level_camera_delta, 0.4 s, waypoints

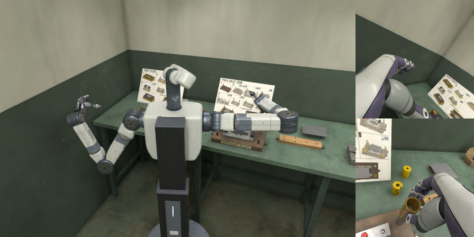R 547 906 1569, -10 95 29, 89 -5 46, 26, tips 16 25 124, 24 66 125, 7 66 125, -10 42 56, -22 42 51. L -534 721 1491, 56 23 79, 74 28 -61, 96, tips 15 12 123, 21 -106 124, 4 -106 125, -13 -107 122, -28 -104 102. Base. Camera 1075, -1 50 87, 100 3 0

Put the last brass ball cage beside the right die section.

R500548500500500500486t503529489i498484495m499486494r500500500l500500500 L500500500 B500500500
